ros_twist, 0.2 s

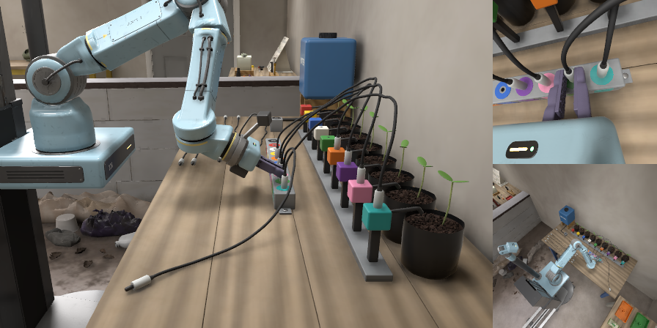R 594 -231 59, 88 0 -48, 0 -100 0, 11. Base. Camera 529 -1087 359, 0 95 -31, 100 0 -1

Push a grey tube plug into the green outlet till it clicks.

twist: {linear: {x: -0.002, y: 0.000, z: 0.003}, angular: {x: 0.00, y: 0.00, z: 0.00}}
gripper: {position: 0.000}
cmd_vel: {linear: {x: 0.000, y: 0.000}, angular: {z: 0.00}}
